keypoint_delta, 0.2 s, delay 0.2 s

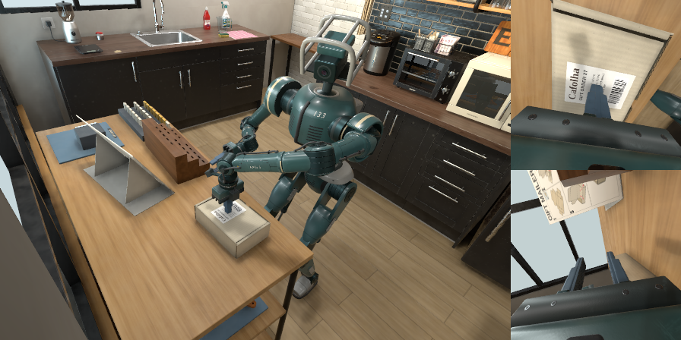R -120 743 1004, -71 18 -68, 13 98 12, 40. L -46 788 803, 2 100 0, 73 -1 68, 0. Base. Camera 875, 4 60 80, 100 -7 0

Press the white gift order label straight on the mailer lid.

R499499501499500501499500500 L524486522504499504497499498 B500500500
